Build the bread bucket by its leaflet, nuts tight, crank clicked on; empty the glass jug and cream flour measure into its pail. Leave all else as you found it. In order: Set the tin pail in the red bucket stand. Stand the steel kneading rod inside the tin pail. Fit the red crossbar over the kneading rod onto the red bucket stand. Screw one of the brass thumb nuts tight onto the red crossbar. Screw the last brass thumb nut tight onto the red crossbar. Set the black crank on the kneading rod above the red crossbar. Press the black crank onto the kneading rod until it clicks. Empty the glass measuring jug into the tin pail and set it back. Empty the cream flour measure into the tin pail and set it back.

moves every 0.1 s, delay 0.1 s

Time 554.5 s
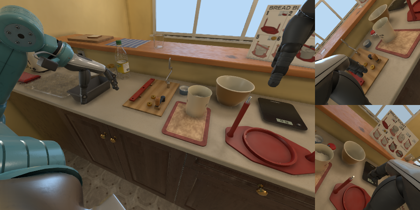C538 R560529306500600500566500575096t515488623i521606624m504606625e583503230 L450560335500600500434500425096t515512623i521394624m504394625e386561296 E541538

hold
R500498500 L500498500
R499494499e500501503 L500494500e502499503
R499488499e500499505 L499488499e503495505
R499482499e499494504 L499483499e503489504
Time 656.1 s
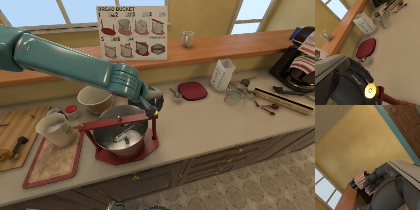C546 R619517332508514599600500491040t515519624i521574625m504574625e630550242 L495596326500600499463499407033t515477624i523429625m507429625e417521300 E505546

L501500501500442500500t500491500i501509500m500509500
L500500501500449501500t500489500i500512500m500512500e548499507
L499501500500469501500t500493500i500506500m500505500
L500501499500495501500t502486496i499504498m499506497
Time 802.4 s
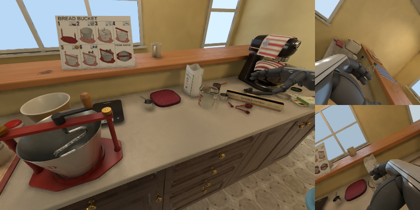C535 R594551350408537508509500600096t515482619i521612620m504613622e623519254 L351522269456515589589499545050t515486624i524421625m506421625e371552181 E473535

hold
hold
hold
hold
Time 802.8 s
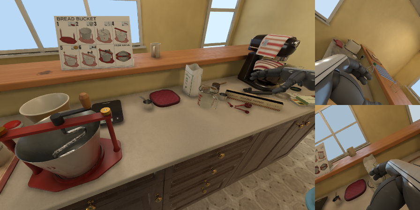C535 R594551350408537508509500600096t515482619i521612620m504613622e622519254 L351522269456515589589499545050t515486624i524421625m506421625e370552181 E473535

hold
E506500
E527500
E559499
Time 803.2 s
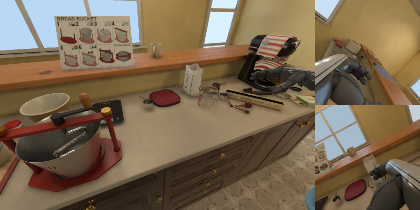C535 R596551348408537509510500599096t515482619i521612620m504613622e623519252 L351522271457515589590499543050t515486624i524421625m506421625e370552183 E474535

E592498
E617498
E629498
E625498
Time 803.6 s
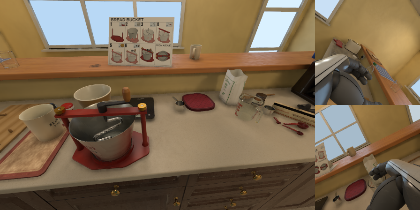C535 R630552311415537538541500591096t515482619i521612620m504613622e626519211 L374522315487515598599499513050t515486624i524421625m506421625e364552225 E492534

E606498
E574499
hold
hold
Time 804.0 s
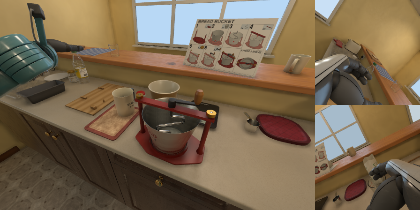C534 R656552239443537573579500562096t515482619i521612620m504613622e606519153 L431522362534515593594499465050t515486624i524421625m506421625e380552287 E520534

hold
hold
hold
hold
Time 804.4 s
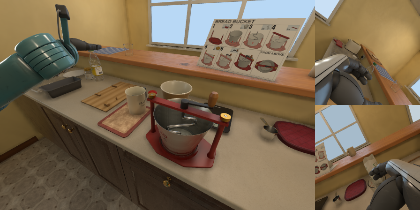C534 R657552230447537576582500557096t515482619i521612620m504613622e601519147 L439522366540515591592499460050t515486624i524421625m506421625e385552294 E523534

hold
Lt500502500i500497500m500499500
Lt500513501i500484499m500491500
Lt497530497i499466492m499477497
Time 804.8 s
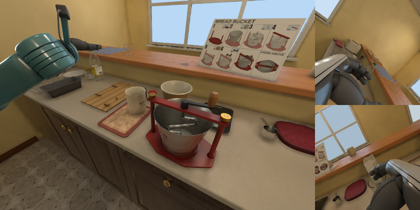C534 R657552230447537576582500557096t515482619i521612620m504613622e601519147 L439522366540515591592499460050t515486624i524420625m506421625e385552294 E523534

Lt498541489i498457484m498460489
Lt500538482i497468486m498462487
Lt501525484i498479488
Li499491494m499485491
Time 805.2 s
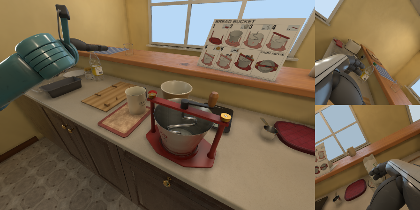C534 R657552230447537576582500557096t515482619i521612620m504613622e601519147 L439522366540515590592499460096t514527615i521376611m505380615e385552294 E523534

Lt501508493
hold
hold
hold
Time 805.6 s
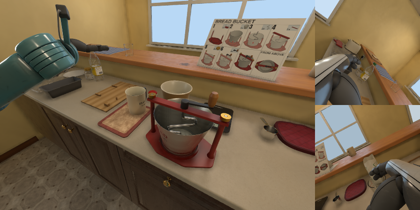C534 R657552230447537576582500557096t515482619i521612620m504613622e601519147 L439522366540515591592499460096t515536606i521370607m504370609e385552294 E523534

L502502503498502501500
L506506508495504503500
L510511513492507505500e507508507
L514516517488511506500e509512509
